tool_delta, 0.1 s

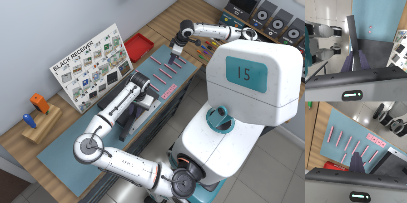R 237 966 803, -8 100 3, -32 0 -95, 0. L 44 944 456, -1 100 -2, -92 0 40, 23. Base. Camera 1109, 12 87 48, 99 -14 0

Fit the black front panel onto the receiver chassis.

R500500500 L453476504500500519477
